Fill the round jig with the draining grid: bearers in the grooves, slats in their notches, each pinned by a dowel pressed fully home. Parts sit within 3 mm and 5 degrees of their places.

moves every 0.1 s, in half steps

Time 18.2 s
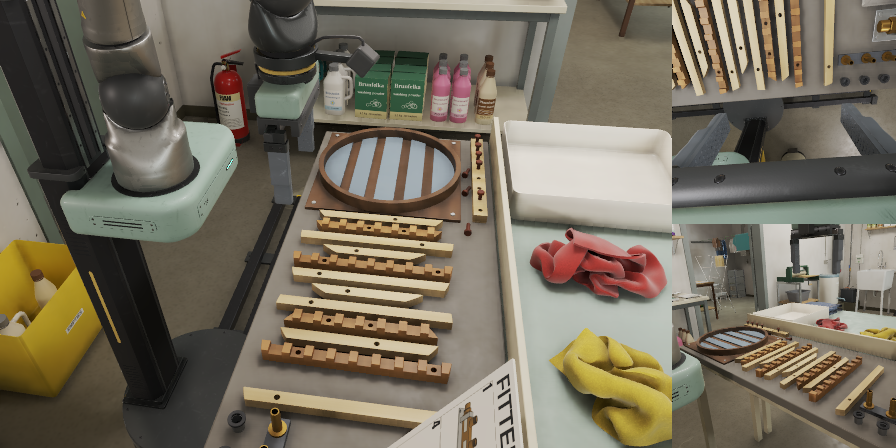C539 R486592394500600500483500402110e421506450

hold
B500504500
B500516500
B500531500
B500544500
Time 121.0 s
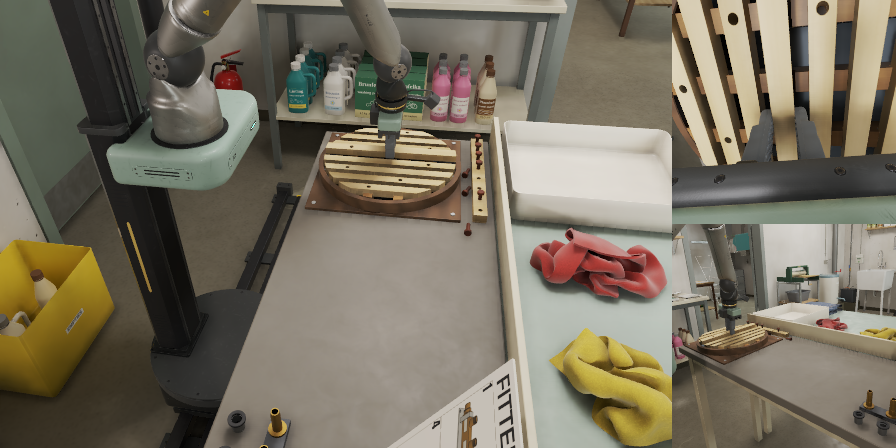C539 R529662522504599516483517403020e481530490

R500496500500500496500
hold
R502502501499502497500
R500506500
R499508497500500500500
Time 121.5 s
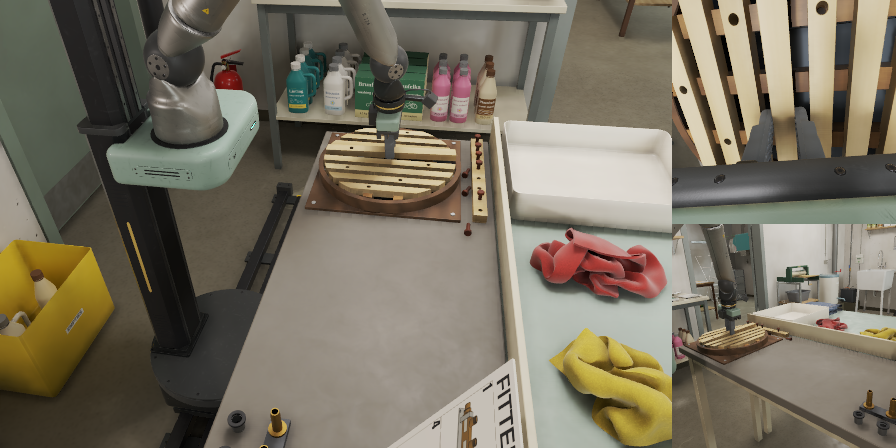C539 R529663522507599516483517403020e480529491

R500506496
R501506498491500501500
R500506500483500504500
R499508502479500504500
R501508503477500503500
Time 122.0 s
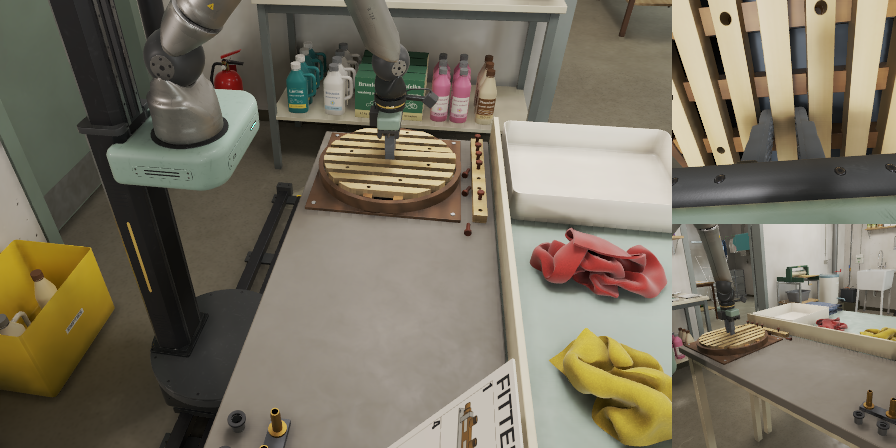C539 R529665522504600503483504402020e483529500

R501504503484500502500
hold
hold
hold
R500502500501500498510
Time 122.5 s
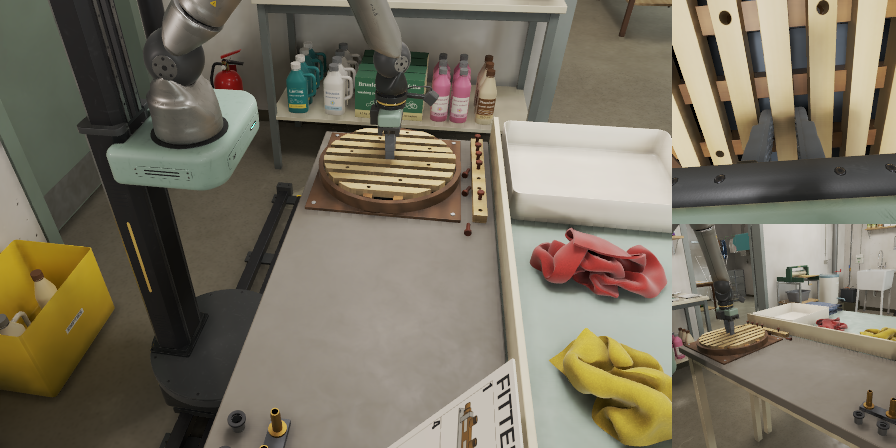C539 R529665522503600499483499401020e483529506

R500502500501500498505
hold
hold
R500496500
R500480500e487490490
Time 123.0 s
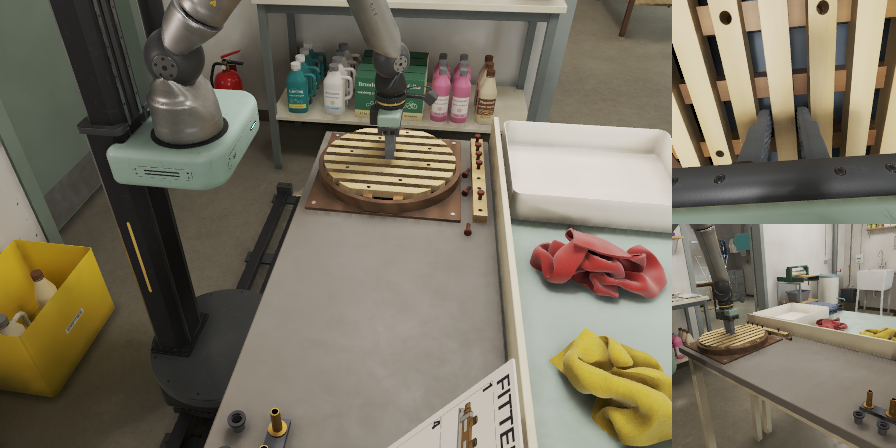C539 R529664522503600499483500401025e483529506

R504464495500500500497
R528460475
R558462455
R576476436501500503500
R584490429
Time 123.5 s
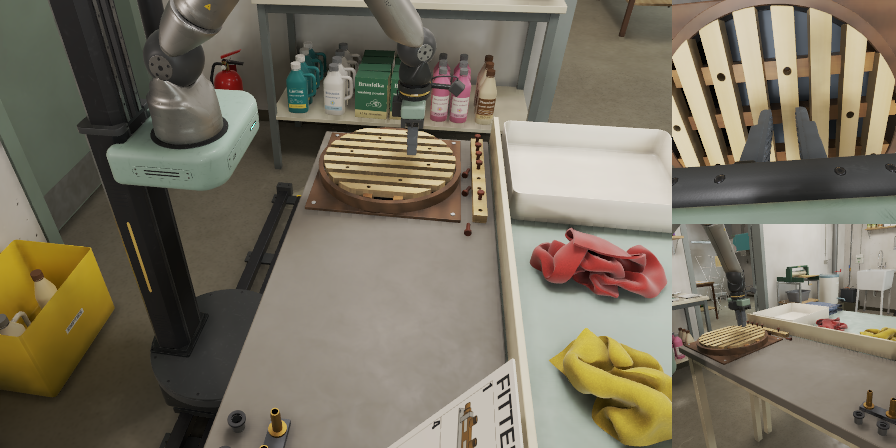C539 R542655511503600499483500402022e481528497

R589498427499500502500
R589500427499500502500
R587504426501500503500
R585508427
R576514436
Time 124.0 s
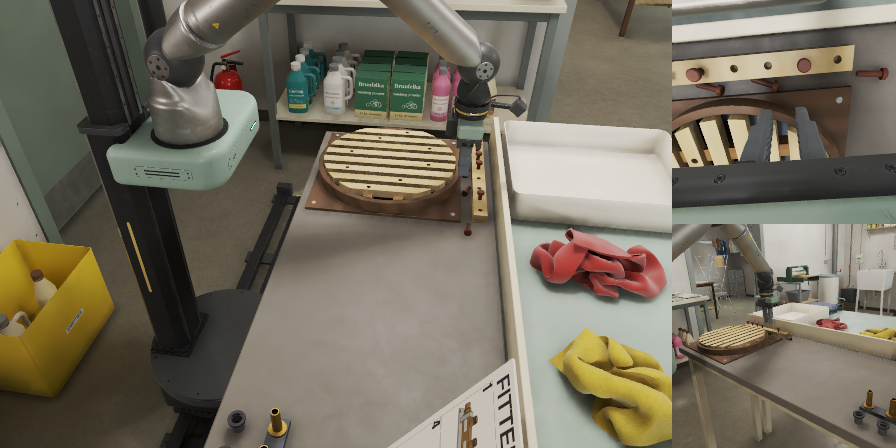C539 R566656490500600500483500402022e492543486

R560518449
R537522468
R519524486
R508516497
Re500506494
